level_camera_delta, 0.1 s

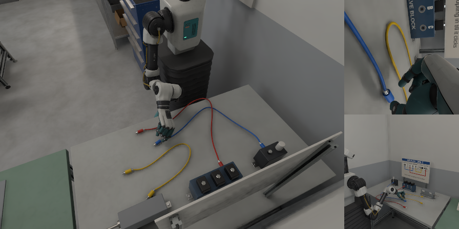R -78 802 476, -47 76 -44, 64 -5 -77, 16, tips 15 25 124, 15 68 126, 7 43 74, -10 41 66, -22 39 59. Base. Camera 1700, -2 80 61, 100 3 0

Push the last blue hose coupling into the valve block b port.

R492518492501500499499t500500500i500500500m500500499r500500500l500500500 B500500500
